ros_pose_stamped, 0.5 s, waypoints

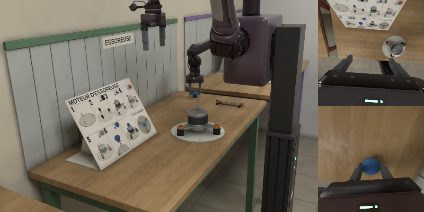R 546 -501 30, 0 0 -100, 96 29 0, 50. L 343 294 452, 0 0 -100, 0 -100 0, 110. Base. Camera -352 1392 619, 50 -81 -31, -85 -52 -3
right_pose: {position: {x: 0.5461, y: -0.5014, z: 0.0301}, orientation: {x: 0.597, y: 0.802, z: 0.000, w: 0.000}}
right_gripper: {position: 0.0495}
left_pose: {position: {x: 0.3427, y: 0.2938, z: 0.4524}, orientation: {x: -1.000, y: 0.000, z: 0.001, w: 0.001}}
left_gripper: {position: 0.1100}
base: {forward: 0.0000, left: 0.0000, turn_left: 0.000}

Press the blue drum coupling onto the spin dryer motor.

right_pose: {position: {x: 0.5339, y: -0.4782, z: 0.0434}, orientation: {x: 0.597, y: 0.802, z: 0.000, w: 0.001}}
right_gripper: {position: 0.0397}
left_pose: {position: {x: 0.3427, y: 0.2936, z: 0.4524}, orientation: {x: -1.000, y: 0.000, z: 0.001, w: 0.000}}
